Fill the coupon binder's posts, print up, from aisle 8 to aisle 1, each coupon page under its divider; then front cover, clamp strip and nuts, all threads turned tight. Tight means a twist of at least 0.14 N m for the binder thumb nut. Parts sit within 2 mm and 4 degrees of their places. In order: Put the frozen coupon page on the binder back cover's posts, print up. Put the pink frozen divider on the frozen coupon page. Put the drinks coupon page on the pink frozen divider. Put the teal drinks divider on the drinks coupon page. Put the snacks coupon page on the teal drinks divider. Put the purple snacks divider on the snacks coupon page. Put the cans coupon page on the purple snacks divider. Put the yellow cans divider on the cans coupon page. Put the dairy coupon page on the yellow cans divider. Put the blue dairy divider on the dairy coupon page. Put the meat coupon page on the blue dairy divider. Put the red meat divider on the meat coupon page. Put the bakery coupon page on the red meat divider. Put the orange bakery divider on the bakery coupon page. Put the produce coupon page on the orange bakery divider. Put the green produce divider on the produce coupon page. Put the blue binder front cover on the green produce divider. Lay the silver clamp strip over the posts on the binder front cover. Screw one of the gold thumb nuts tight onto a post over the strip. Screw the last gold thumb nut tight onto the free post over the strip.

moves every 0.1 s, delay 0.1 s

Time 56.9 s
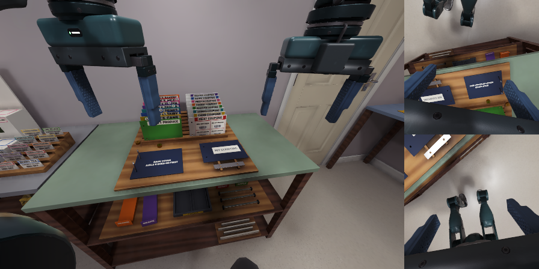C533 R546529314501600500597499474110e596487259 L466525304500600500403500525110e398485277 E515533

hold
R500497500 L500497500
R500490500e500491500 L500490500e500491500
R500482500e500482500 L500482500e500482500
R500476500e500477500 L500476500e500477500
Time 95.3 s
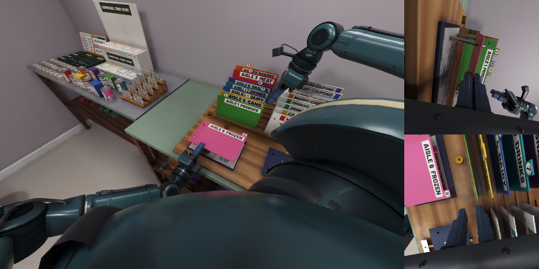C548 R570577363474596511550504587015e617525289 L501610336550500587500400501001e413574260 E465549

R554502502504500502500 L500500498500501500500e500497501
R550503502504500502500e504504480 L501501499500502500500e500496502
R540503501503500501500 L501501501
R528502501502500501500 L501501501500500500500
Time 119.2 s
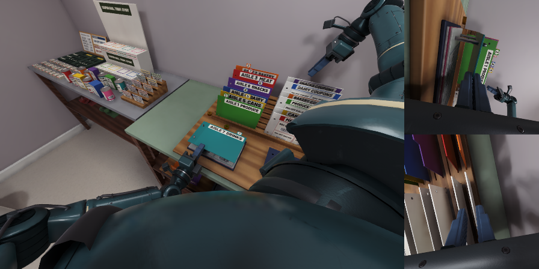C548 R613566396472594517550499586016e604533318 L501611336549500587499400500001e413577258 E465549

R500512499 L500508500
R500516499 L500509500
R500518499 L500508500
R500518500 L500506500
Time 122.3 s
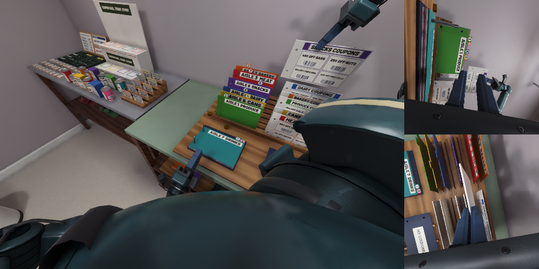C548 R591538381475594523550492586001e610532309 L496598322547466582483406471017e410581252 E465549

R452512482483500510500 L486475496514500492500
R451512482483500511500 L490483496510500494500
R451512482483500511500 L495491498506500497500
R451512482483500511500
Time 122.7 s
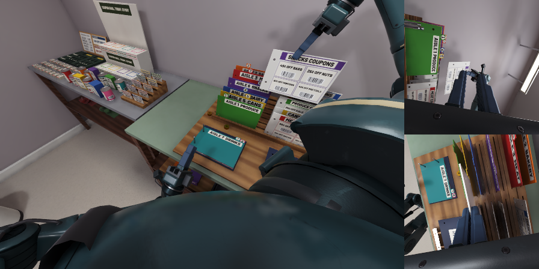C548 R568544373460592498549523584001e609532311 L492591321543450575475413457017e409581252 E465549

R452514481483500510500 L500499500
R453517481483500510500
R452521480483500510500
R452525479484500510500
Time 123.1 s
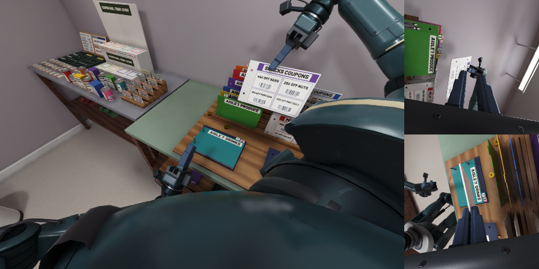C548 R550550365449584480545546577001e608533313 L492591321543450575475413457017e409581252 E465549

R452527479484500510500
R453527480484500510500
R453526480485500509500
R453526480485500509500
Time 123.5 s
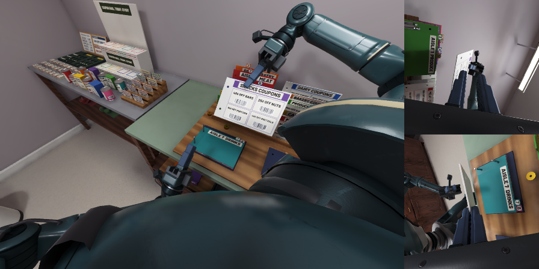C548 R531562356439570462537567564001e606533315 L492591321543450575475413457017e409581252 E465549

R453526480484500510500 L500499500
R454526482484501509500 L501498502
R461522484487501508500 L503496506
R471516488491501506500 L506494510
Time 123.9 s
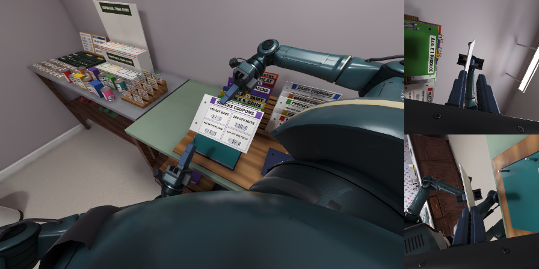C548 R512572348432552449528583548001e601536321 L493590322543450575475413457017e410580253 E465549

R482510493494501504500 L506493511
L505494509
R498501500 L503496506
hold
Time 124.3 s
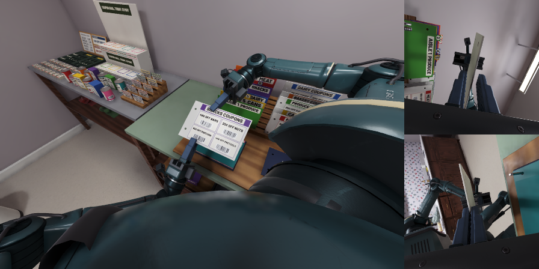C548 R507574346429547447525587543001e600538323 L495587326543450575475413457017e412580255 E465549

hold
hold
L500500499500500500482
hold
hold
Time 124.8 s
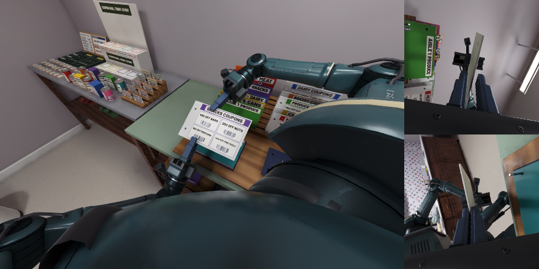C548 R507574346429547447525587543001e600538323 L495587326543450575475413457006e412580255 E465549

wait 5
L500500500500500500500
hold
hold
R500500500500500500514
hold
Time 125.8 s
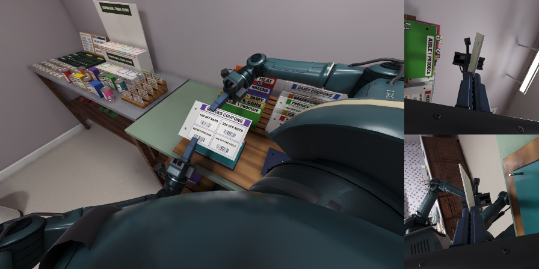C548 R507574346429547447525587543001e600538323 L495587326543450575475413457001e412580255 E465549

hold
hold
R501499501
R502497504
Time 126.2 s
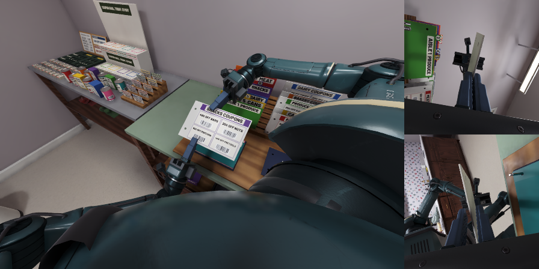C548 R507574346430547447525587543015e600538323 L495587326543450575475413457001e412580255 E465549

R507492512
R513484522
R515482527501499499500
R512487526503498496500
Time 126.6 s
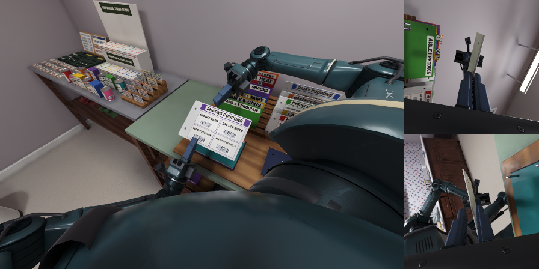C548 R512569354430548447525586544015e598538325 L495587326543450575475413457001e412580255 E465549

R505498519506497493500e490498511 L502504502498500501500
R498510510510496490500 L504510505495500503500
R494518504512495488500 L507517509491500505500e502497504
R492521501513495488500 L510522512487500507500e503497506
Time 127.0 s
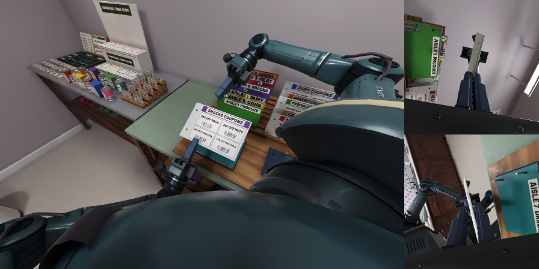C548 R512572360440563450533576556015e593538329 L496591328545457579479410463001e412580255 E465549

R490521501513495487500 L513525514485500508500e504497505
R488521500514496487500 L514525512484500509500
R485520500514497487500 L514522508484500509500
R485520500514498488500 L516516501484500508500
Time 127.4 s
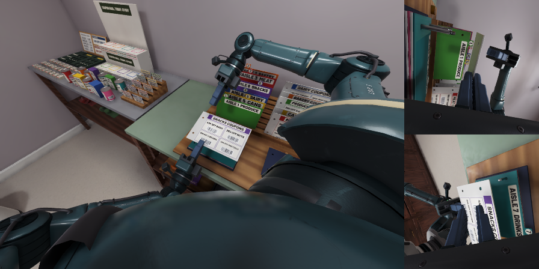C548 R507580360457581461542556571015e589538332 L502602333549482585491402485001e414579257 E465549

R484520500514499488500 L516510498487500507500
R484520500514499487500 L513506496490500505500
R483519500514499487500 L508503497494500503500
R484518500514498488500e480497512
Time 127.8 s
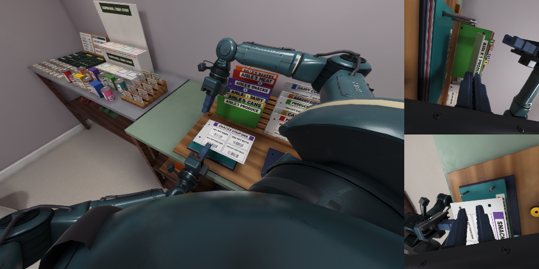C548 R500589360474594479548532581015e582539337 L507605331549499587499400500001e415578259 E465549

R486516499512498490500
R490511500509499492500 L500500500500500500500
R494506500506500495500
hold
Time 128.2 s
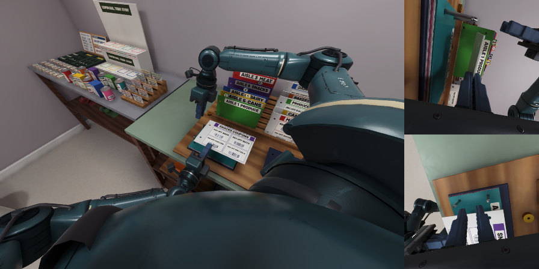C548 R496593360485599492550514586015e576537340 L508605331549500587499400500001e415577259 E465549

R500501500
hold
hold
hold
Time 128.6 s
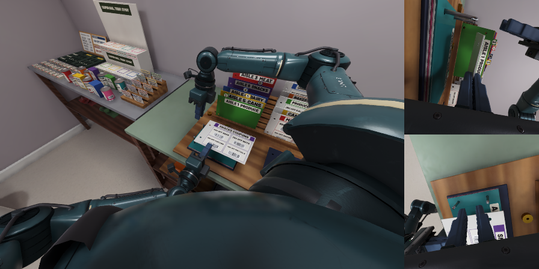C548 R496594360486599493550514586015e575537340 L508605331549500587499400500001e415577259 E465549

R508495504 L496500502
R517488510502500501500 L492501505
R528480517503500502500 L488501508
R536475521504500503500 L486501509
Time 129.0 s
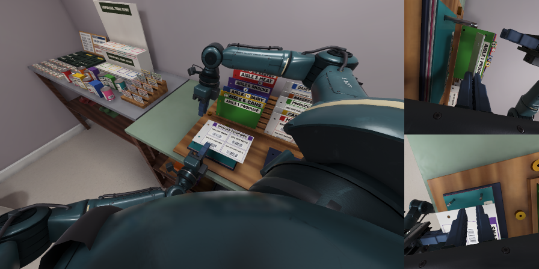C548 R504588365484599495549512586015e581536338 L504605334549500587499400500001e413577259 E465549

R541472524504500503500 L487503509
R542472525504500503500 L491504506
R544477526505500503500 L495506503
R545482527505501503500 L498507501
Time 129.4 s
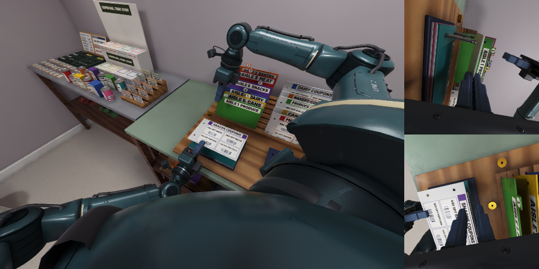C548 R520578375479598501549509587015e592534330 L501607336550500587499400500001e412576258 E465549

R547489527505501502500 L500507499
R548494529505500503500 L501506499500501500500
R549497529505500503500 L501505500
R549496529506501503500 L501503501
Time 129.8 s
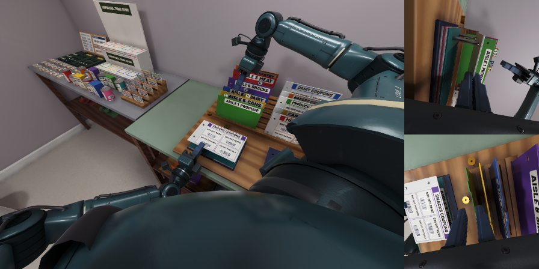C548 R541574387475597508549505587015e600534323 L501609336550500586499400500001e413577257 E465549

R549496529506501502500 L500502501500499500500
R546497527505500502500 L499501501499498500500e502498502
R537498522504500502500 L499501500
R526498515503500502500 L499500499500500500500
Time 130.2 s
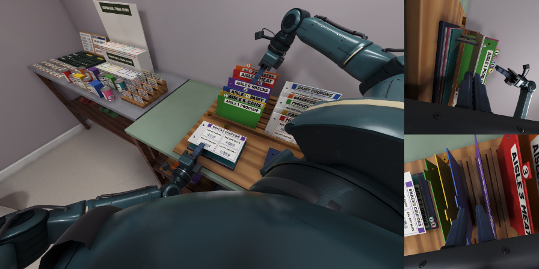C548 R559573397472595515550501587015e602534320 L501610336549501587500400501001e413577258 E465549

R513499508 L500500498501501500500
L501500499501502500500
L501501500500501500500
L501501501
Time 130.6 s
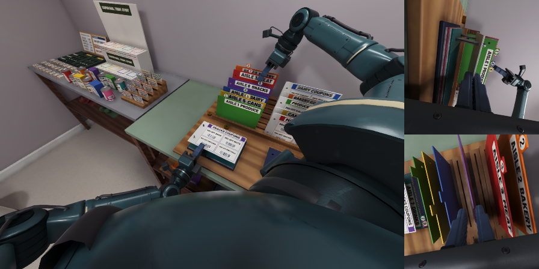C548 R563573400471594516549501587015e602534320 L501611336550500586500400500001e413577258 E465549

L500500501500499500500
hold
hold
R500504500 L500502500
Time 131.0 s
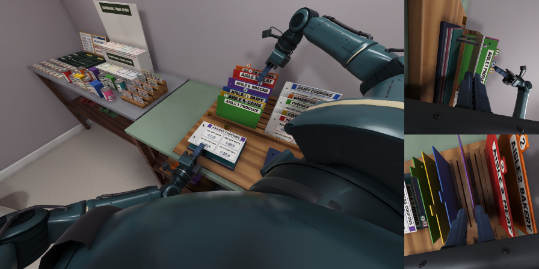C548 R563573400471594516550500587015e602534320 L501611336550500587500400500001e413578258 E465549

R500510500 L500504500
R500518500501500500500 L500506499
R501522500 L500508500
R501520499 L500507500
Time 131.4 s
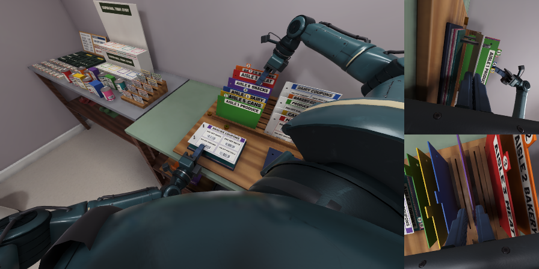C548 R563580400471594517549500587015e603534319 L501613336549500587500400500001e414579257 E465549

R500515500 L500505500
R500507500
hold
L500500500
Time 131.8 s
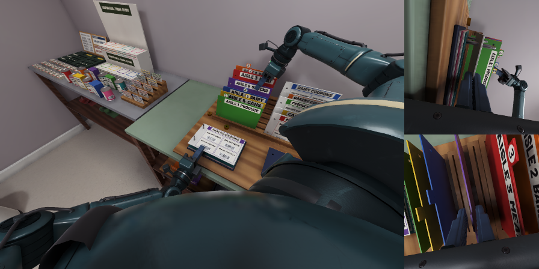C548 R563584399471594517549500587015e603535319 L501614336549500587500400500001e415580257 E465549

hold
R500500500500501499484 L500500500500500499516
hold
R499500500500500500500
hold
